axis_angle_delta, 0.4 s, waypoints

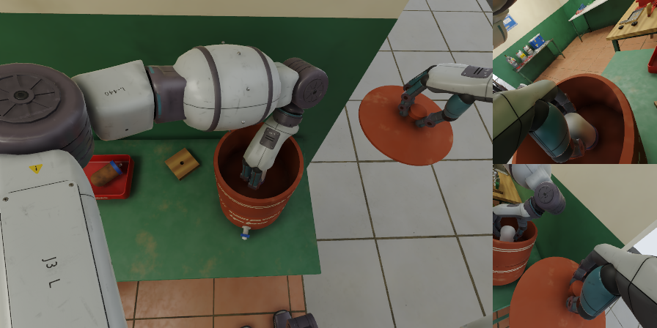R 510 -392 429, 5 2 -100, 91 41 6, 19, tips 21 37 153, 29 77 154, 6 75 154. L 543 -41 274, -1 -1 -100, 70 -71 0, 42, tips 21 -23 153, 29 -88 155, 6 -84 155. Camera 286 99 925, 39 -16 -91, -29 -95 4

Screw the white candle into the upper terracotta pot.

right position: 0.0 0.1 0.3; rotation: 0.12 -0.99 -0.05 0.1; gripper: 0.4; thumb: 0.1 1.4 -0.4; index: 0.1 -1.1 -0.3; middle: 0.0 -0.4 -0.2
left position: 0.2 0.0 0.1; rotation: 0.02 -0.03 -1.00 28.2; gripper: 2.7; thumb: 0.3 -3.1 -0.8; index: 0.0 2.3 -0.6; middle: 0.1 1.2 -0.4
